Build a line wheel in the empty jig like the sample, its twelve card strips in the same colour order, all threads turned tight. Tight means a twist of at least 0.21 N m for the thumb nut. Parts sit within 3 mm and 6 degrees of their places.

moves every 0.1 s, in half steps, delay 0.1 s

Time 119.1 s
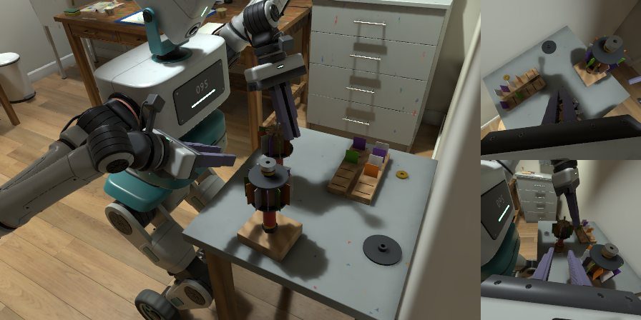C538 R484617410560554559570500429036e376611358 L523619428523591464416500446008e533550523

L595526513502478500500e515514513
L610536516500476500500
L613538518500474498500
L613540520500472498500
L615538517500474498500
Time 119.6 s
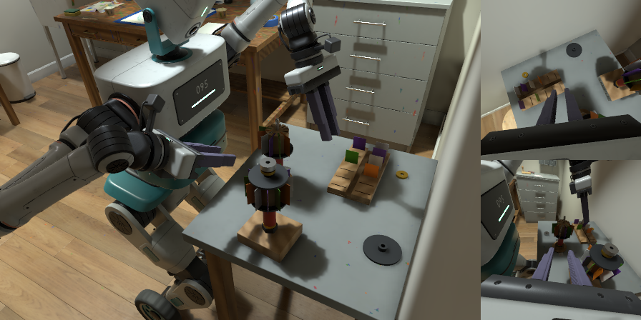C538 R484617410560554559570500429036e376611358 L551626431530591470429500429020e539556526

L613538518500474498500
L606538517502476498500
L589536513502480498500e513520487
L566536510500484498500e510516488
L536536506e508514492
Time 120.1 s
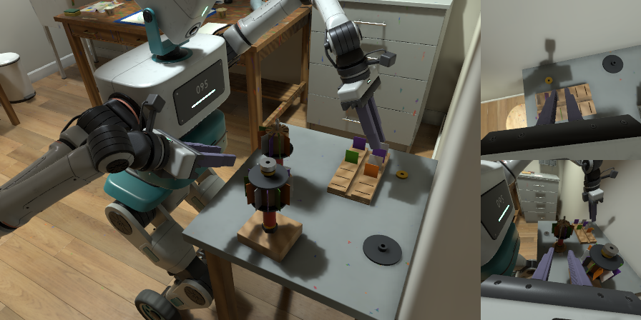C538 R484618410560554559570500429036e376611358 L578637436536591478446501416020e544563524

L515534503500496500500
L504520501
hold
hold
hold
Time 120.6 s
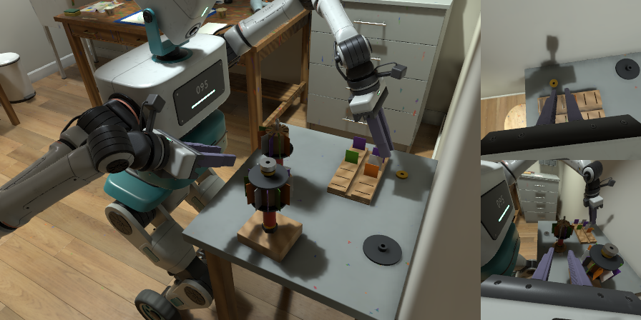C538 R484617410560554559570500429036e376611357 L582643436536591479449500414020e545565523

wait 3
L500514498
L498530498498502498500
L498538498
L500534500
L500522500
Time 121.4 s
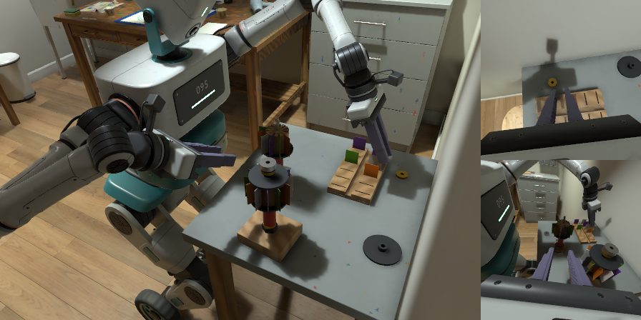C538 R484617410560554559570500429036e376611357 L581649436537590478448500414020e546567522

hold
hold
L500500500500500500480
hold
hold
hold
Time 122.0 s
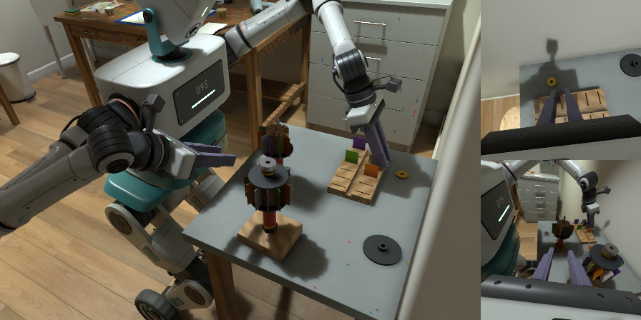C538 R484617410560554559570500429036e376611357 L581651436537590478448500414008e547568522

hold
hold
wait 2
L500482500
L500464500
L498442500
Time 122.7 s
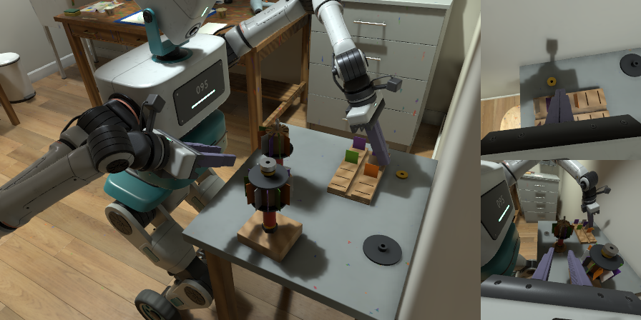C538 R484618410560554559570500429036e376611357 L582648436537590478448500414000e546566523

L492428500
L479416499500498502500
L462412496e471458500
L443412494502498500500
L429414493
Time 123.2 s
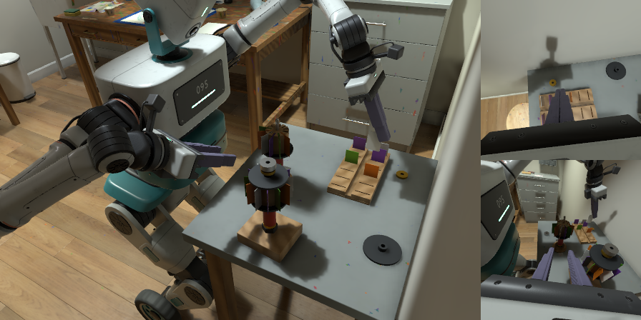C538 R484617410560554559570500429036e376611358 L575627436537590478449500414000e539557524

L415428495500496500500
L402444493
L393458491500496500500
L390466492500494502500
L392472494500494502500
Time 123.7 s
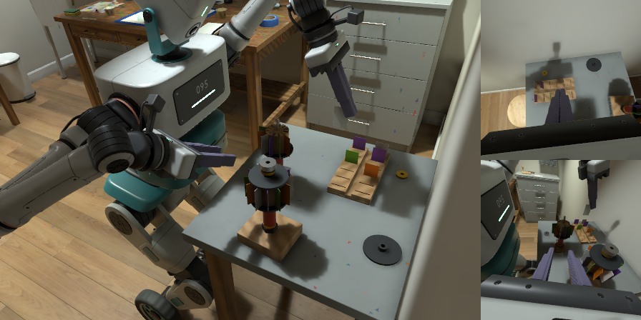C538 R484618410560554559570500429036e376611358 L549610434538590479452500412000e529546522

L400476492e450466480
L418486492500498502500e457472481
L439498495500498502500e474484483
L467516497
L487526499
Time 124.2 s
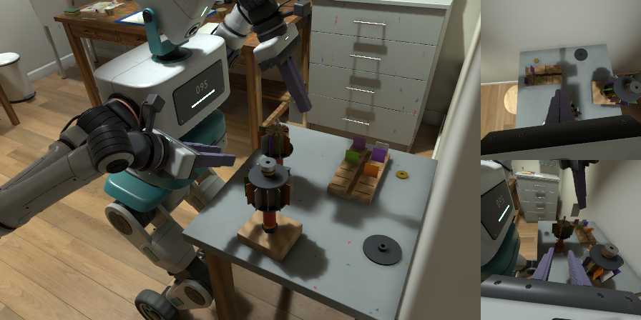C538 R484617410560554559570500429036e376611358 L527606432538590481455500411000e520540518

L498518498
L500506500
hold
hold
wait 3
L500508500500498500500
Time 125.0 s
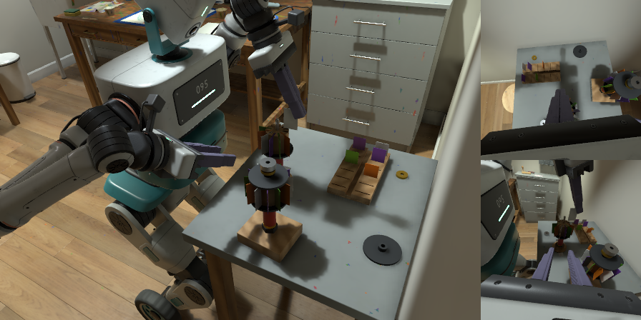C538 R484617410560554559570500429036e376611358 L526610432538591481455500411000e520540518

L502516500
L502522500
L500524500
L498530498500502500500
L498538498
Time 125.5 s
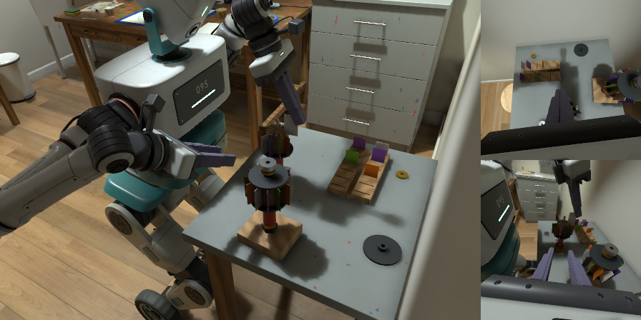C538 R484617410560554559570500429036e376611358 L527616432538591481455500411000e521541516

L500544498500504500500
L500542498500504500500
L496532501
L494520501
L496508501
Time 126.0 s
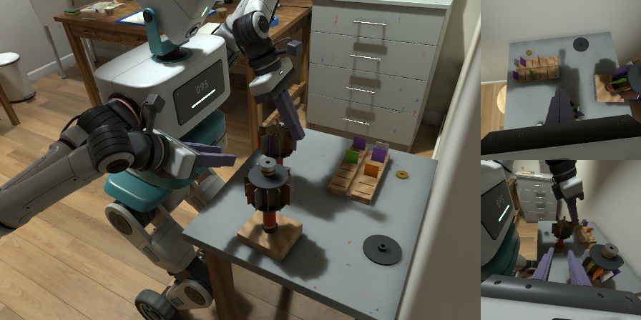C538 R484617410560554559570500429036e376611358 L526625432538590480453500412000e523543514

hold
hold
hold
L500500500500500500510
L500500500500500500509
hold
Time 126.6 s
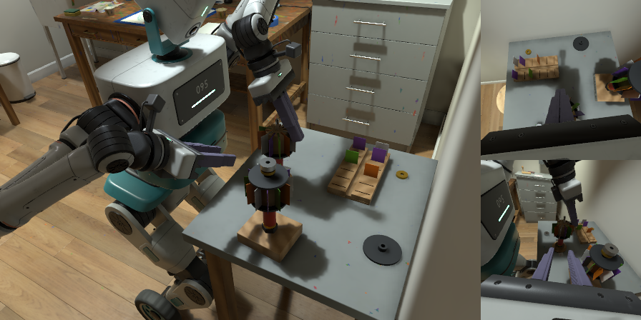C538 R484617410560554559570500429036e376611358 L526625432538590480453500412000e523543514

hold
hold
hold
hold
hold
L500482500
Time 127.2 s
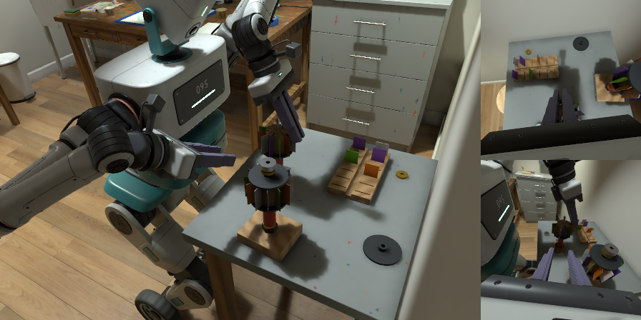C538 R484617410560554559570500429036e376611358 L526625432538590480453500412008e523543514

L502466502500500500512
L517462504
L539474508500502500500
L569500513
L594526518500502500500e538526532
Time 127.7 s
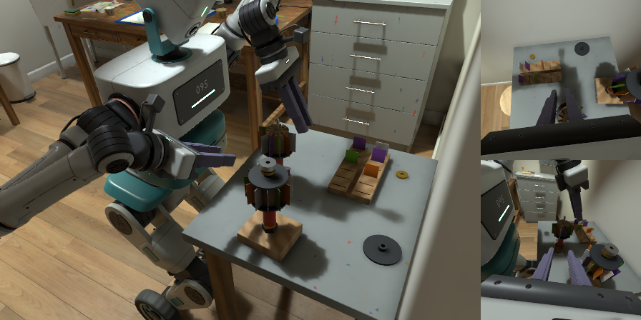C538 R484617410560554559570500429036e376611358 L534619434537591480453500412020e526544519

L607538521
L612538522500502498500
L612538522
L612538522500502500500
L612538522500504500500
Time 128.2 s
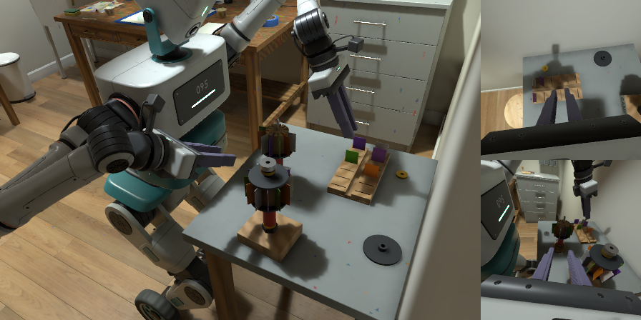C538 R484617410560554559570500429036e376611358 L564630439536591479451500413020e538555528

L607538521
L588538519e523530509
L565536514
L536534506500502498500
L517534502
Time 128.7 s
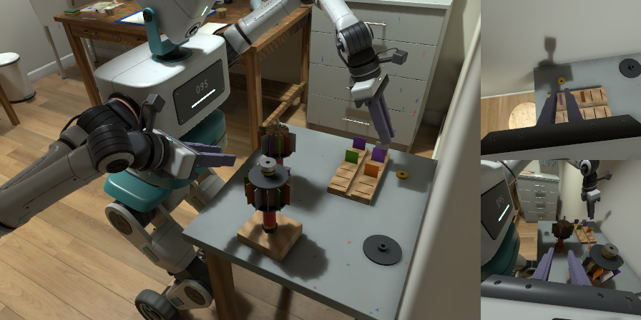C538 R484617410560554559570500429036e376611358 L585640444536591478449500414020e545564530

L506520501
L500506500
hold
hold
hold
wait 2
